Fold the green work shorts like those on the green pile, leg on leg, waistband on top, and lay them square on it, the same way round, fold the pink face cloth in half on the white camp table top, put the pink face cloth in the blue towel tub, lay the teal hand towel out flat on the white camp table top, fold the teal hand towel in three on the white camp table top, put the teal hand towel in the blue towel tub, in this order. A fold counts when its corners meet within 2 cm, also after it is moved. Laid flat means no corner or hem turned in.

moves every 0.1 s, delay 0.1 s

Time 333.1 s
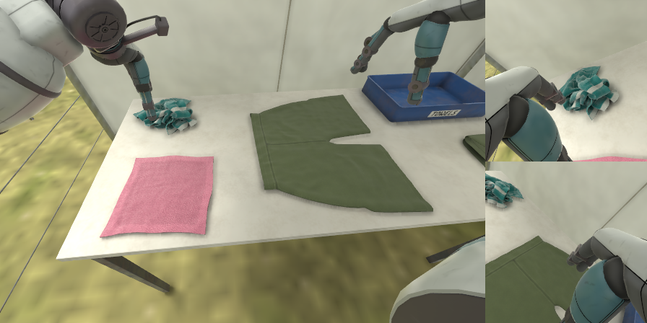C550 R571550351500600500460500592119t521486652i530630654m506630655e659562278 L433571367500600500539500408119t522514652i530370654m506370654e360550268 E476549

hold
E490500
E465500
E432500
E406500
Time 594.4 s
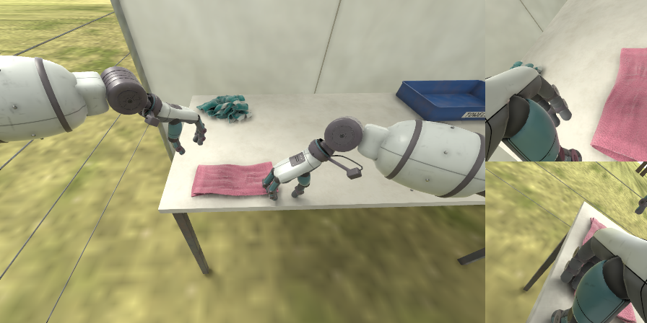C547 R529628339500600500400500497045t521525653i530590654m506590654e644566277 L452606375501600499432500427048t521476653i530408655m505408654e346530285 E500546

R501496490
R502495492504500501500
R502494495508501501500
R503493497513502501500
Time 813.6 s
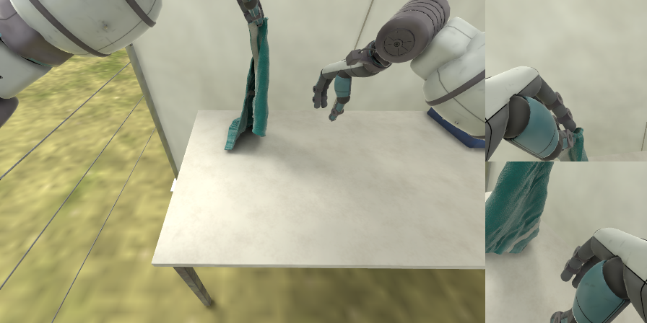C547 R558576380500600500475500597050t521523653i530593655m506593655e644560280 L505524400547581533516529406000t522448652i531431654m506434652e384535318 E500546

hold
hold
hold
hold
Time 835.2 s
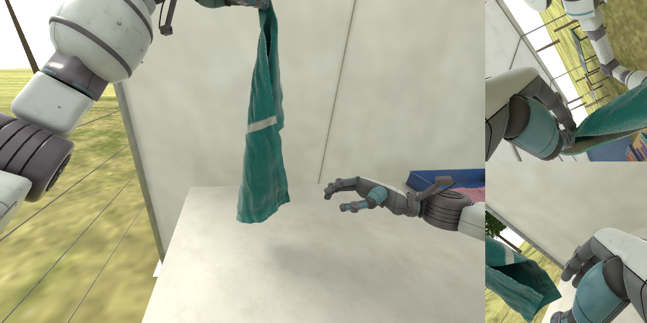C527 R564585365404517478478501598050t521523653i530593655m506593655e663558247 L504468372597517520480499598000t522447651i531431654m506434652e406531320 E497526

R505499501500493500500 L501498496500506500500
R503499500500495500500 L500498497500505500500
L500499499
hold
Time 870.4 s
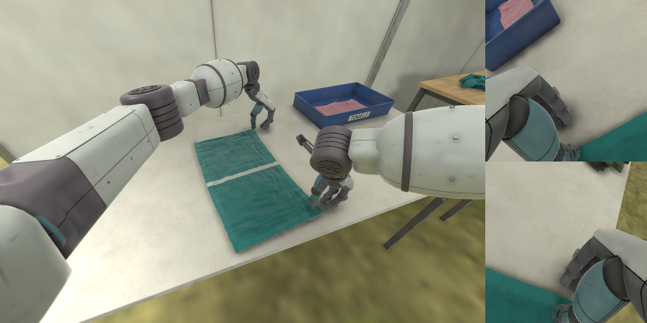C544 R556627340479598492592522533032t521531653i530584655m506584654e624522269 L516627450479598493408478467033t521469653i530415654m506415655e442558355 E526543

R507495502503500491500t500498500i500501500m500501500 L506496501503500492500t500501500i500499500m500499500
R505491502503500491500i500501500m500501500 L506491502503500492500t500502500i500499500m500499500
R502488501502500494500 L502488501502500494500
R500484500501500497500i500501500m500501500 L500485499501500496500i500499500m500499500
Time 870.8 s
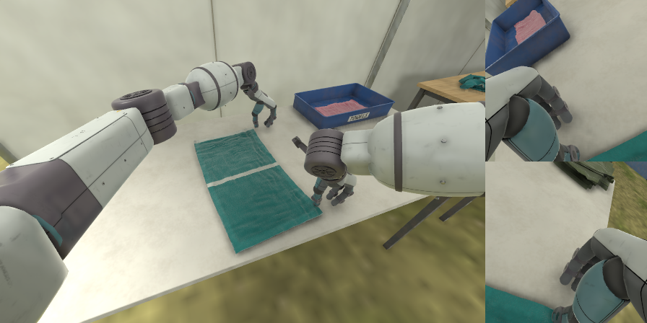C544 R560624341493600498594507534037t521529653i530587655m506587654e621518272 L520624452493600497406492467037t521471653i530413655m506413655e436560355 E526543

R500479499500500498500t500499500i500501500m500501500 L499480500501500497500i500499500
R499476499500500498500i500501500m500501500 L500475500501500498500t501501500i500499500m500499500
R499472500501500497500i500501500m500501500e497483498 L500472499501500498500
R499468500t500499500i500501500m500501500e497479496 L499468499500500498500i500499500m500499500
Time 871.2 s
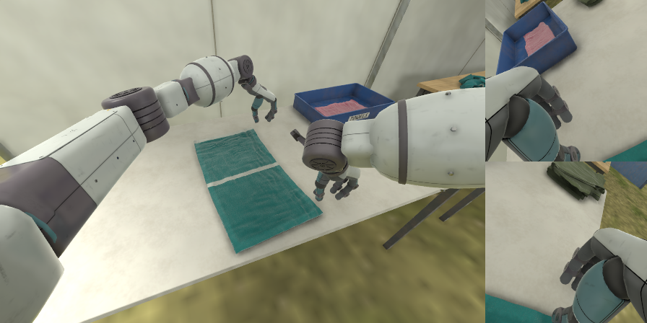C544 R560616341496600499594504533039t521528653i530587655m506588654e621514271 L520617452496600499406496467039t521472653i530412655m506412655e433558355 E526543

R498464499500500498500i500501500e497477495 L497464500500500498500t500501500e490482501
R498464499500500498500e498478494 L498464499500500498500
R499477499 L499476500501500498500
L500492500
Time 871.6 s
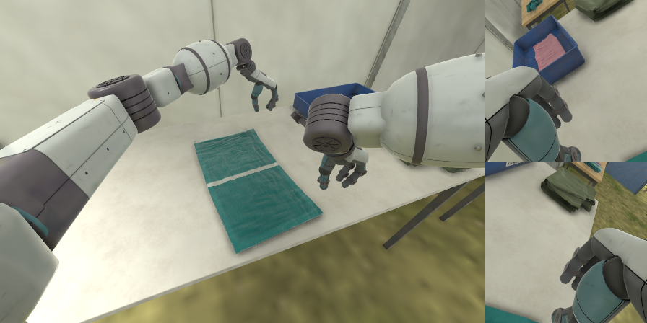C544 R559602341499600500594501534040t521528653i530589655m506588655e620505269 L520602452499600500406499466041t521473653i530412655m506412655e429552356 E526543

R501501501
hold
hold
hold
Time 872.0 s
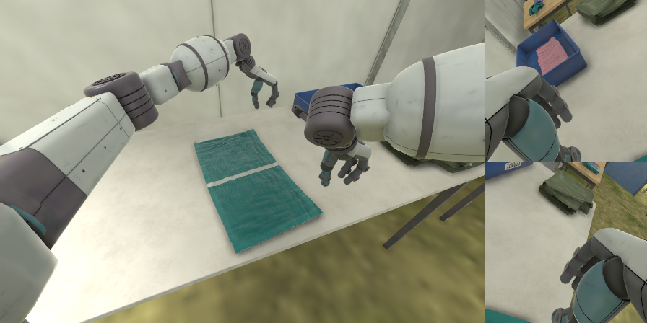C544 R559600341500600500594500534040t521528653i530589655m506589655e620504268 L520600452500600500406500466041t521473653i530411655m506411655e428551355 E526543

R499499499 L499499499
L499499499
hold
hold
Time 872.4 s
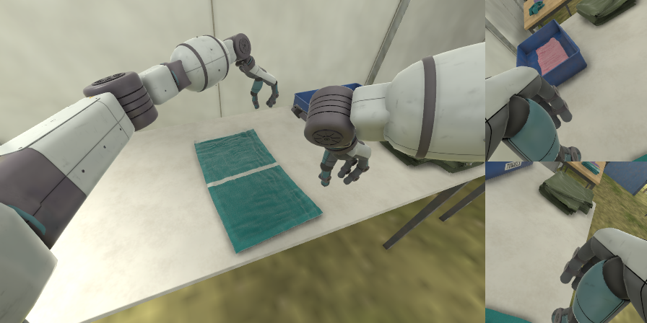C544 R559600341500600500594500534040t521528653i530589655m506589655e620504269 L520600451500600500406500466041t521473653i530411655m506411655e427551356 E526543

hold
hold
B499499502
B498496505
B497493508
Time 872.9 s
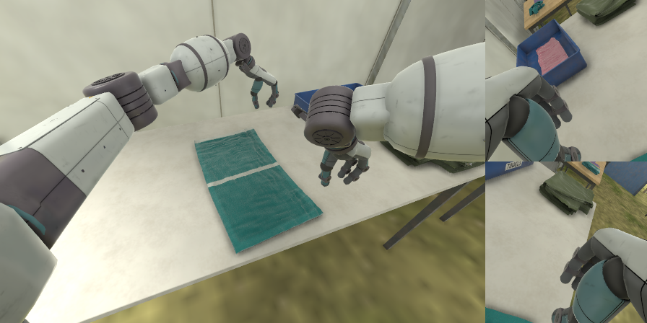C544 R559600341500600500594500534040t521528653i530589655m506589655e620504268 L520600451500600500406500466041t521473653i530411655m506411655e427551356 E526543

B495490510
B494486513
B493483516
B492481519
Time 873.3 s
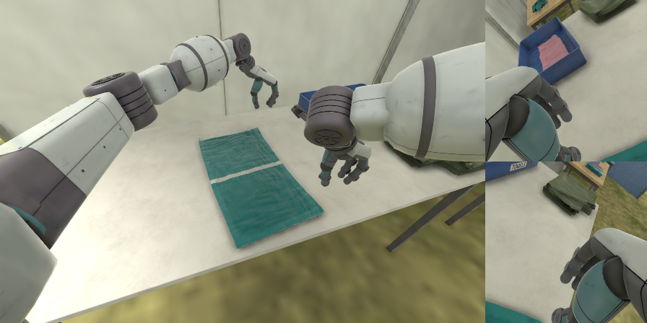C544 R559600341500600499594500534040t521528653i530589655m506589655e620504268 L520600451500600500406500466041t521473653i530411655m506411655e428551357 E526543

B491479522
B490476524
B488473527
B487471529
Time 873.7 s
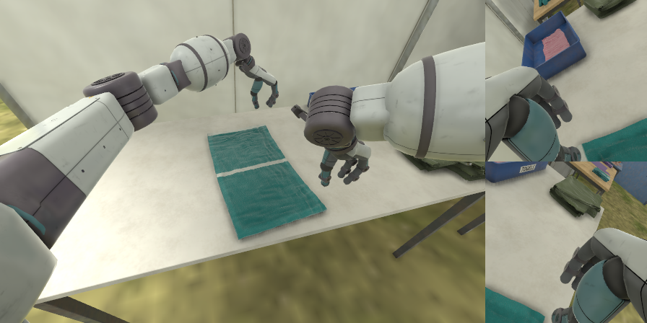C544 R559600341500600499594500534040t521528653i530589655m506589655e620504268 L520600451500600500406500466041t521473653i530411655m506411655e428551357 E526543

B487469531
B487467533
B486465535
B485463536
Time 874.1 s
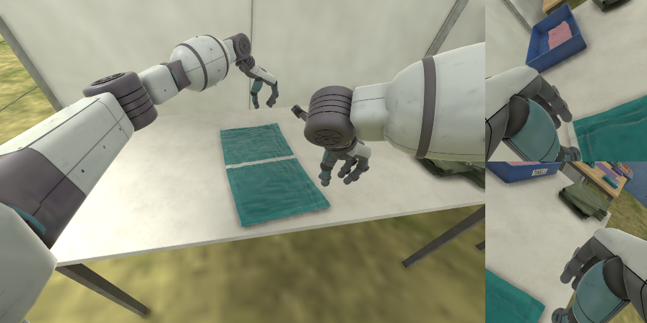C544 R559600341500600499594500534040t521528653i530589655m506589655e620504268 L520600451500600500406500466041t521473653i530411655m506411655e427551355 E526543

B484462537
B484461539
B484460540
B483460540
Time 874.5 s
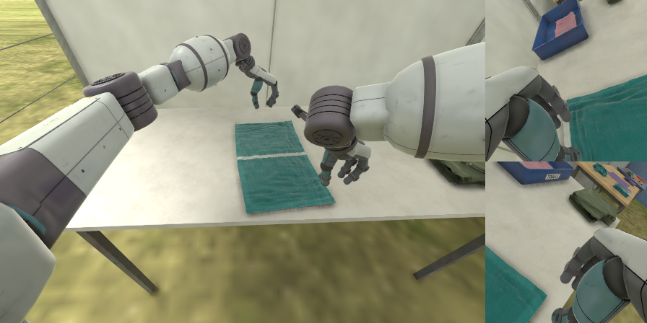C544 R559600341500600500594500534040t521528653i530589655m506589655e619504268 L520599451500600500406500466041t521473653i530411655m506411655e428551358 E526543

B483459540
B483459541
B484459541
B484459540
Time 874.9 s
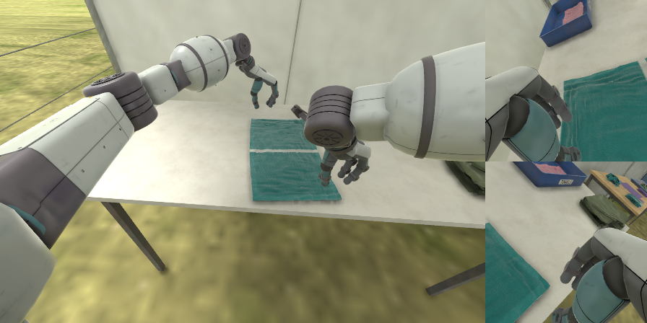C544 R559600341500600500594500534040t521528653i530589655m506589655e619504268 L520600451500600500406500466041t521473653i530411655m506411655e428551358 E526543

B484460540
B483461539
B484462538
B485463537
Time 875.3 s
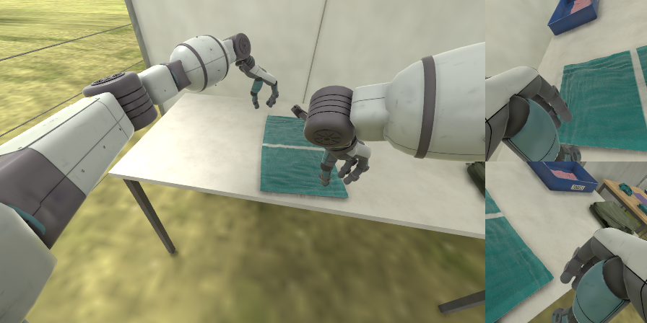C544 R559600341500600500594500534040t521528653i530589655m506589655e620504269 L520600451500600500406500466041t521473653i530411655m506411655e427551356 E526543

B485464536
B486466534
B487468531
B488470529
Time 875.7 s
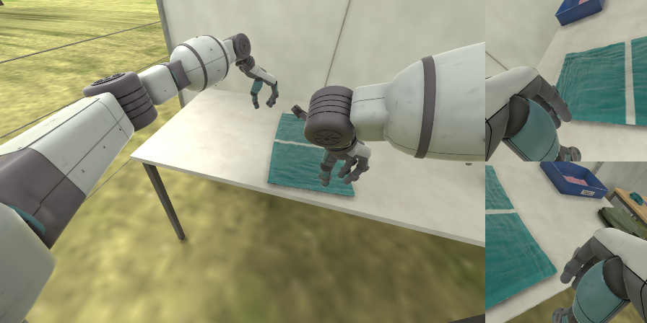C544 R559600341500600500594500534040t521528653i530589655m506589655e619504269 L520600451500600500406500466041t521473653i530411655m506411655e428551358 E526543

B488472528
B489475526
B490477523
B491480520
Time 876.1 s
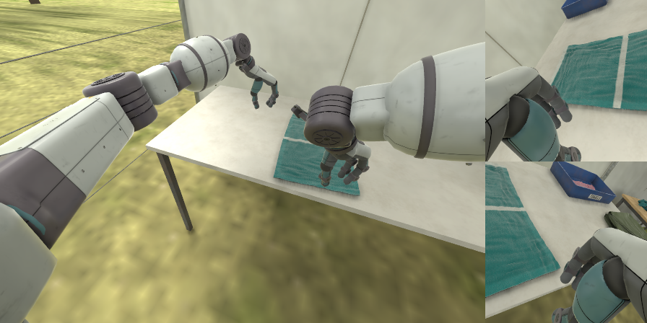C544 R559600341500600500594500534040t521528653i530589655m506589655e619504269 L520600451500600500406500466041t521473653i530411655m506411655e428551357 E526543

B492483517
B494486515
B495488512
B496491509
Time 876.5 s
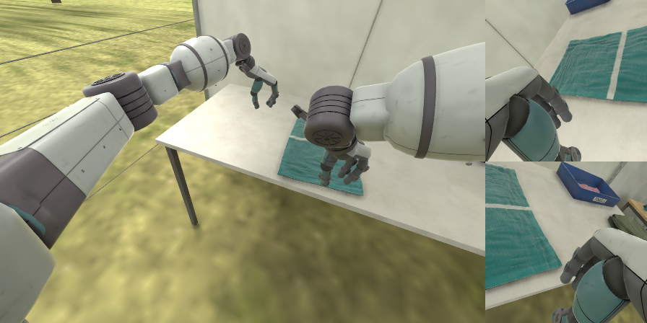C544 R559600341500600500594500534040t521528653i530589655m506589655e619504269 L520599451500600500406500466041t521473653i530411655m506411655e427551357 E526543

B497494505
hold
hold
hold
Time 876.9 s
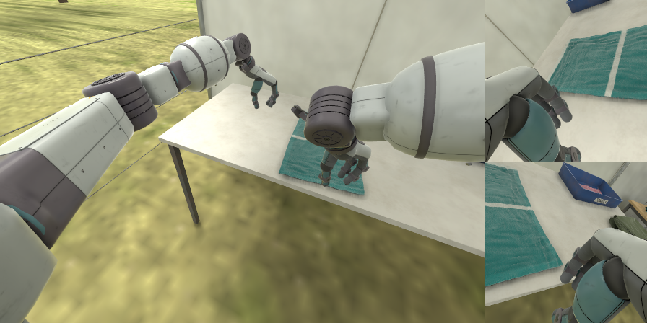C544 R559600341500600500594500534040t521528653i530589655m506589655e620504269 L520599451500600500406500466041t521473653i530411655m506411655e427551356 E526543

hold
hold
hold
E494499
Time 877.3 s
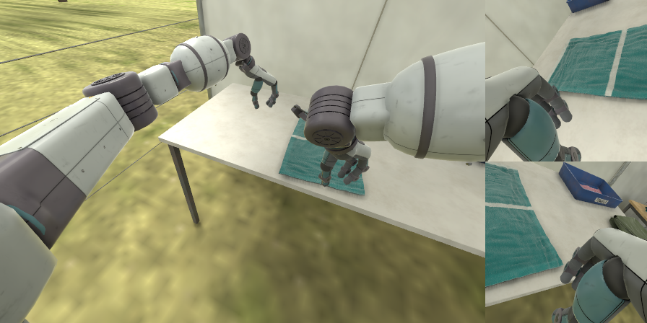C544 R559600341500600500594500534040t521528653i530589655m506589655e620504269 L520600451500600500406500466041t521473653i530411655m506411655e427551356 E526543

E473496
E443491
E417487
E409486
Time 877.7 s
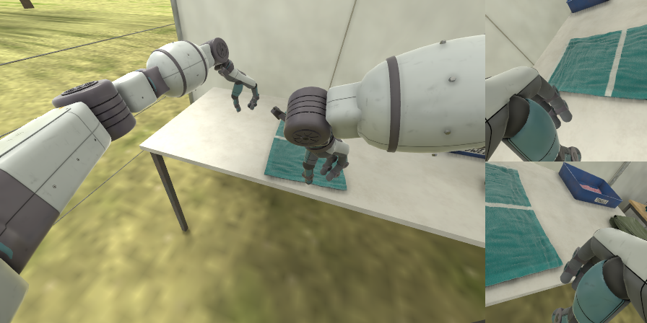C543 R544600348500600500589500546040t521528653i530589655m506589655e613504285 L489600452500600500411500454041t521473653i530411655m506411655e411551345 E518542

E424488
hold
hold
hold
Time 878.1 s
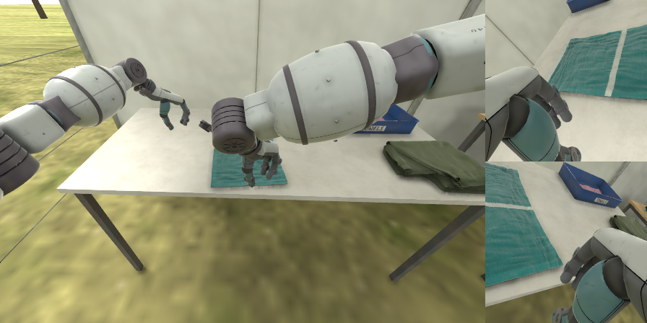C540 R506601357500600500571500570040t521528653i530589655m506589655e591505317 L423601440500600500429500430041t521473653i530411655m506411655e380552314 E501539

hold
hold
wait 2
R504501507500497500500 L508501493500497500500
R507503514500495500500t500501500i500498500m500499500 L517503485500495500500t500498500i500502500m500502500
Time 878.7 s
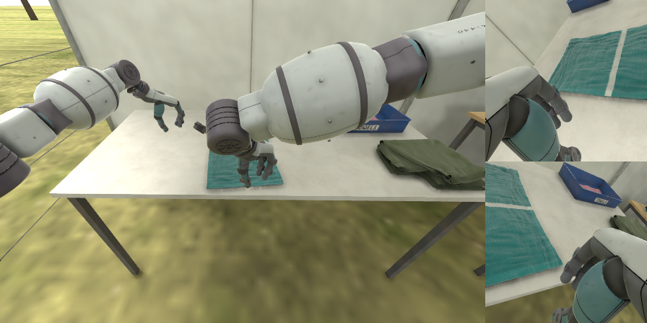C540 R504601357500600500570500571040t521528653i530589655m506589655e590505318 L420601439500600500430500429041t521473653i530411655m506411655e379553313 E500539

R510504518500493500500t501504500 L522504479500493500500t500497500
R511504519500492500500t501502500i500499500 L524504478500492500500t500499500i500501500
R512505521501491500500t500502500i500499500m500499500e515501494 L525506476500491500500t500499500i500501500
R512506522501490500500t500505499i500496499m500497499e514501494 L527507475500491499500t500494499i500504499m500502499
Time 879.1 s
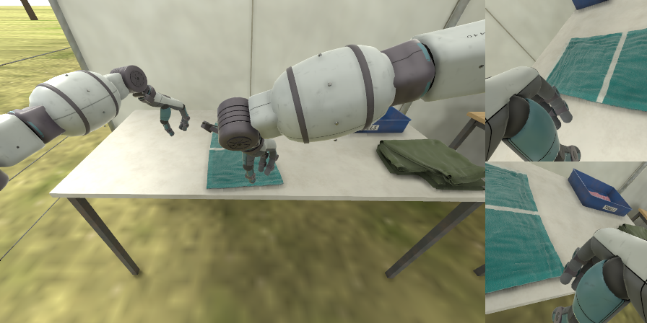C540 R508603364500600499563501578037t521530653i530587655m506588654e595507317 L429602431499600500437500422037t522471653i530413655m506413655e371554307 E500539

R513506523501490500500t500501500i500497500m500497500e515504494 L528507474500490499500t500498500i500503500m500502500
R513507524500489500500t500504500m500499500e516506494 L528508474499489499500t500496499m500502499
R513509524500489501500t500499501i500501501e516507494 L529508474499489500500t500501501i500499501m500500501
R513509524501488501500t500502500i500497500m500497500 L529509475500488500500t500498500i500502500m500504500
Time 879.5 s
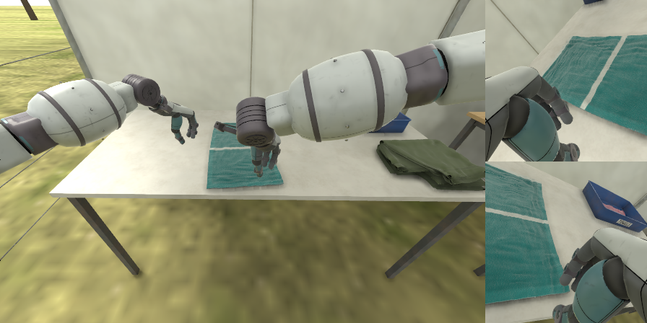C540 R513605374501600499550500586032t521533653i530584654m506585654e601508314 L441606420500600500450500414032t522468653i530416654m506415654e365554302 E500539

R513510522501488501500t500503499m500498499 L528510476500488500500m500501500
R512511521501488500500t501510497i500493498m500496499 L526511476499488499500t501490498i500508498m500504499e500502500
R511511520501487500500t500502500i500498500m500498500 L524511477499487499500t500499500i500503500m500502500e502502502
R510512519501487500500t500501501i500497500m500497501 L523511479500487500500t499498500i500503500m500504500e504504503
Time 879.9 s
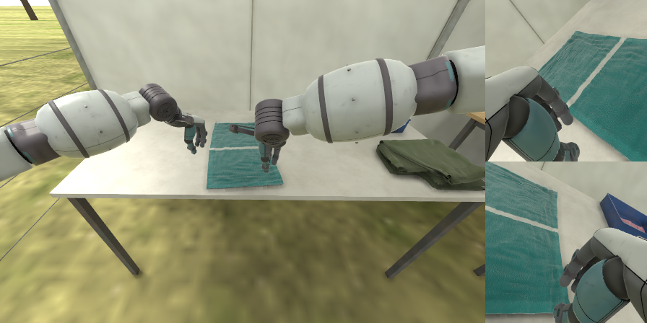C540 R519610384500600499534500594025t522536652i530581654m506583654e607512312 L452610410500600500466500406027t522465653i530419654m506417654e364555301 E500539

R509512517500487501500m500497501 L521512481500487500500t499500501i500501501m500504500
R508512515500487501500t500502500i500496500m500496500e511507495 L519512483500487500500t500498500i500501500m500501500
R507513513501487501500t500501500i500499500m500499500e509507496 L516514486499487500500t501489498i500506498m500503499
R505512511501488500500t500508498i500496499m500498499 L513513488499488500500t500500501i500502500m500502500
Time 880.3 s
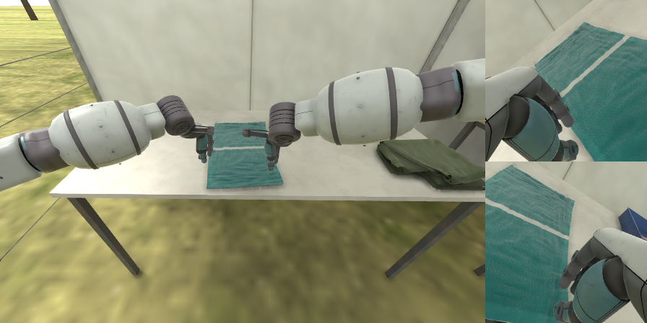C540 R522615391500600499515501599021t522537653i530578654m506579654e611515310 L461615401500600501485501401020t522462653i530422654m506422654e366557302 E500539

R504513509500491500500t500502500i500499500m500497500 L511513490499491501500t500501501i500500501m500500501
R503514507500495501500t500502500i500499500m500499500 L509514491500495501500t500499500i500501500m500501500
R503514506t501507498i500495499m500497499 L508514492500498500500t499500500i500499500m500500501
R502513506t500500501i500499500m500499500 L507513493t500499500i500501500m500501500
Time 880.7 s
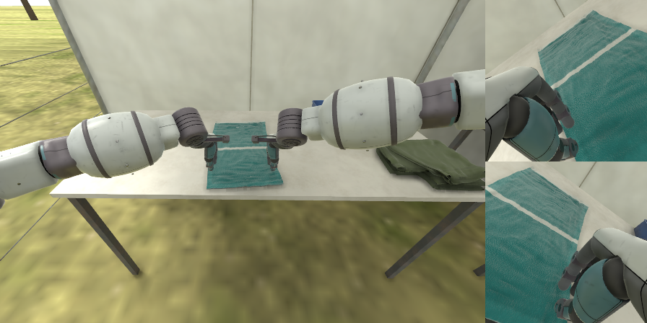C540 R524621395500600499502501600014t522541653i530576654m506577654e613519310 L466621397500600500499500400017t522460653i530423655m506422654e369561304 E500539

R502513505t500501500 L505512494t500496499i500503500m500502500
R501513503t500504499i500498499m500498500e497505503 L504513495t500500501i500499501
R501512503t499498501i500501501m500499501 L504514496t500501500i500499500m500501500
R501511502t500502500i500499500m500499500 L503512497t500496499i500502499m500502499
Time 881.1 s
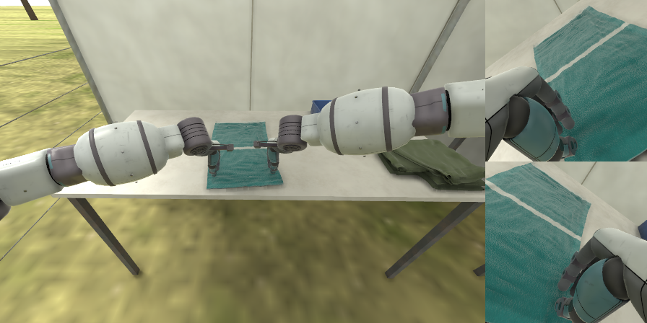C540 R525626397500600500502500600010t522544652i530574654m506575654e612523311 L469626394500600500499500400011t522457653i530426654m506424654e370564304 E500539

R501511501t499496501i500503501 L501510499t500499500i500502500m500501500e502502501
R500509501500499500500i500500501m500499500 L501509500t500498500i500502500e501500501
R500505500 Lt500496499i500503500m500501500
Ri500499500 L500501500t500502500i500500501
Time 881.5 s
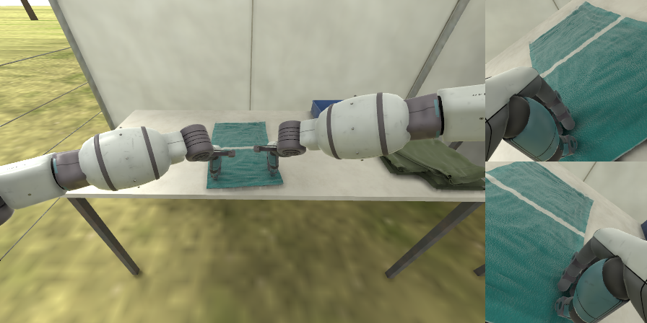C540 R525631398500600500501500600011t521543653i530575654m506574654e611525312 L470631393500600500499500400010t522456653i530426654m506426654e371566304 E500539

R500500500 Li500499500
R500500500
hold
hold
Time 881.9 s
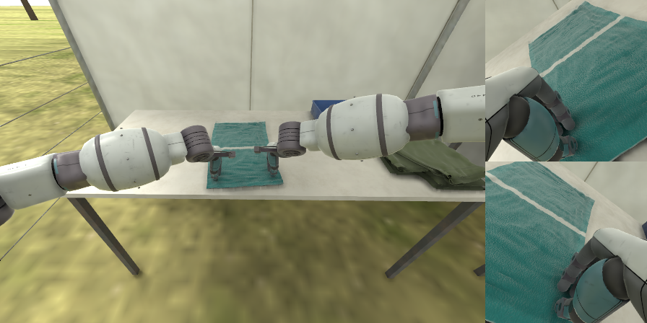C540 R525631398500600500501500600011t521542653i530573654m506574654e611525312 L470631393500600500499500400011t522458653i530426654m506426654e371566304 E500539

R501500501 L500501501
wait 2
Lt500499500i500501500
Lt500495499i500503499m500501500
Lt501492498i500505498m500502499
